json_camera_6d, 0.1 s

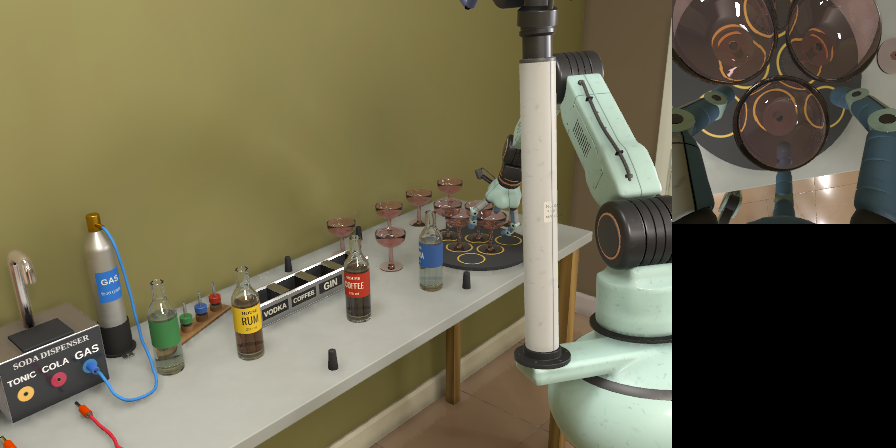R 431 -2 1880, -10 72 69, 98 -5 20, 92, tips 0 -63 146, 51 30 147, -35 20 147. Base. Camera 776, -6 -93 -35
{"arm": {"position": [0.431, -0.002, 1.880], "rotation": [-0.183, -0.697, 0.694, 0.978, -0.054, 0.204], "gripper": 0.092, "thumb": [0.000, -0.063, 0.146], "index": [0.051, 0.030, 0.147], "middle": [-0.035, 0.020, 0.147]}, "base": [0.000, 0.000, 0.000]}

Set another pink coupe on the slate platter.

{"arm": {"position": [0.431, -0.003, 1.879], "rotation": [-0.183, -0.696, 0.694, 0.978, -0.054, 0.204], "gripper": 0.093, "thumb": [0.000, -0.063, 0.146], "index": [0.052, 0.030, 0.147], "middle": [-0.035, 0.021, 0.147]}, "base": [0.000, 0.000, 0.000]}
